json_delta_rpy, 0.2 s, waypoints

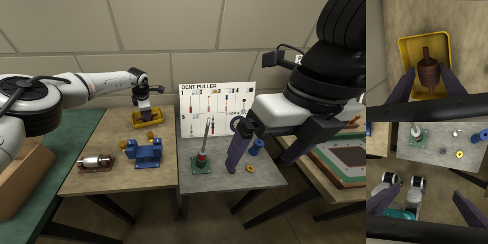R 280 -200 213, 0 0 -100, 0 -100 0, 128. L 695 119 28, 29 6 -96, -93 -21 -30, 58. Base. Camera 152 -10 475, 73 -9 -68, -12 -99 0

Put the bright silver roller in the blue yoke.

{"right": {"position": {"x": 0.4, "y": -0.2, "z": 0.4}}, "left": {"position": {"x": -14.9, "y": -0.9, "z": 45.8}, "rotation": {"roll": 0.1, "pitch": 0.1, "yaw": -0.4}}, "base": {"forward": -0.5, "left": 0.0, "turn_left": 0.0}}
